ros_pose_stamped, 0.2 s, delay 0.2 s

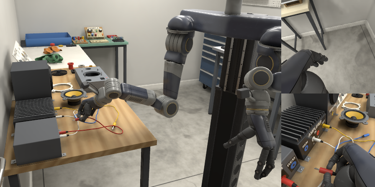R 509 -402 60, 52 -13 -84, -31 -95 -5, 1, tips 17 34 107, 19 55 109, 7 45 64, -10 41 57, -21 41 52. L 376 279 162, 29 -34 -89, -13 -94 31, 96, tips 15 12 123, 21 -106 124, 4 -106 125, -13 -107 122, -28 -104 102. Base. Camera 1023 516 613, -65 -66 -38, -72 69 3
right_pose: {position: {x: 0.5088, y: -0.4021, z: 0.0601}, orientation: {x: 0.946, y: -0.159, z: 0.280, w: 0.019}}
right_gripper: {position: 0.0009}
right_thumb: {thumb_x: 0.0172, thumb_y: 0.0341, thumb_z: 0.1066}
right_index: {index_x: 0.0185, index_y: 0.0554, index_z: 0.1085}
right_middle: {middle_x: 0.0067, middle_y: 0.0446, middle_z: 0.0636}
right_ring: {ring_x: -0.0098, ring_y: 0.0412, ring_z: 0.0575}
right_little: {little_x: -0.0215, little_y: 0.0412, little_z: 0.0521}
left_pose: {position: {x: 0.3761, y: 0.2789, z: 0.1621}, orientation: {x: 0.972, y: -0.040, z: 0.156, w: 0.168}}
left_gripper: {position: 0.0960}
left_thumb: {thumb_x: 0.0150, thumb_y: 0.0120, thumb_z: 0.1231}
left_index: {index_x: 0.0211, index_y: -0.1057, index_z: 0.1242}
left_middle: {middle_x: 0.0040, middle_y: -0.1062, middle_z: 0.1253}
left_ring: {ring_x: -0.0126, ring_y: -0.1069, ring_z: 0.1216}
left_little: {little_x: -0.0282, little_y: -0.1044, little_z: 0.1022}
base: {forward: 0.0000, left: 0.0000, turn_left: 0.000}

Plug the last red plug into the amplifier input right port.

right_pose: {position: {x: 0.4945, y: -0.4971, z: 0.0534}, orientation: {x: 0.944, y: -0.178, z: 0.279, w: 0.012}}
right_gripper: {position: 0.0003}
right_thumb: {thumb_x: 0.0182, thumb_y: 0.0411, thumb_z: 0.1037}
right_index: {index_x: 0.0195, index_y: 0.0484, index_z: 0.1045}
right_middle: {middle_x: 0.0067, middle_y: 0.0446, middle_z: 0.0635}
right_ring: {ring_x: -0.0106, ring_y: 0.0419, ring_z: 0.0568}
right_little: {little_x: -0.0215, little_y: 0.0412, little_z: 0.0511}
left_pose: {position: {x: 0.3761, y: 0.2789, z: 0.1622}, orientation: {x: 0.973, y: -0.040, z: 0.156, w: 0.168}}
base: {forward: 0.0002, left: -0.0001, turn_left: 0.000}
